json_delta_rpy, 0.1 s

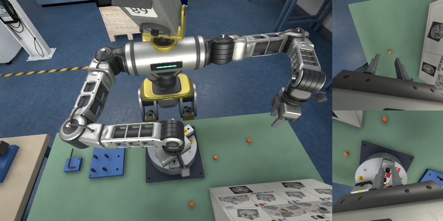R 396 -9 146, 0 -1 -100, 49 -87 1, 20. L 289 400 181, 0 0 -100, 93 -36 0, 42. Base. Camera 610 -21 757, -59 0 -81, 9 99 -6

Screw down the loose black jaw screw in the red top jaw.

{"right": {"rotation": {"roll": 0.0, "pitch": 0.0, "yaw": 11.7}}}
